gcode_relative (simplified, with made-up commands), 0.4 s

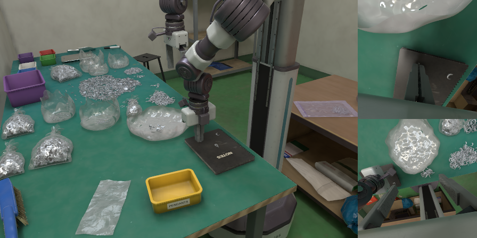R 377 12 979, 0 0 -100, 0 -100 0, 104. L 384 180 757, 0 0 -100, -100 0 0, 2. Camera 781 885 1303, -36 -79 -49, -90 44 -5

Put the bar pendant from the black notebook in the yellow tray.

T1 G91 G1 X0.0 Y0.1 Z0.0
T2 G91 G1 X0.3 Y-0.3 Z10.5 A0.0 B0.0 C0.0 S0.0
